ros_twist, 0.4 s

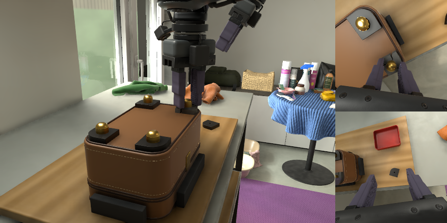R 365 -196 248, 47 7 -88, -10 -99 -13, 63. L 422 43 157, 0 1 -100, -75 -66 0, 31. Base. Camera 342 583 319, 21 -92 -33, -97 -22 0

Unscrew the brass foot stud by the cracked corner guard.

right_twist: {linear: {x: 0.000, y: 0.000, z: 0.000}, angular: {x: 0.00, y: 0.00, z: 0.00}}
right_gripper: {position: 0.063}
left_twist: {linear: {x: 0.000, y: -0.001, z: -0.001}, angular: {x: -0.01, y: 0.01, z: -1.47}}
left_gripper: {position: 0.012}
cmd_vel: {linear: {x: 0.000, y: 0.000}, angular: {z: 0.000}}
